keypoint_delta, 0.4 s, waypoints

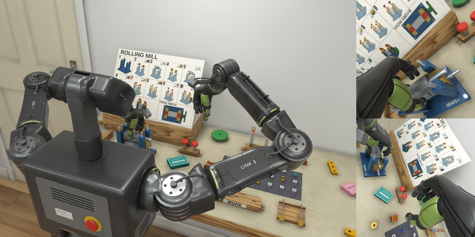R 94 547 965, 1 100 -1, -41 1 91, 38, tips 15 20 124, 21 73 125, 4 74 125, -13 74 122, -28 76 109. L -164 699 1067, -10 99 5, -36 1 -93, 50, tips 15 -14 124, 24 -79 126, 6 -79 125, -10 -40 66, -22 -39 60. Base. Camera 821, 1 51 86, 100 -2 0

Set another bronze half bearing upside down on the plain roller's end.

R500500500502500495499500504t500500500i500500500m500500500r500501500l500500500 L502448500498501496501501504t500501500m500500500r500499500l500500500 B500500500
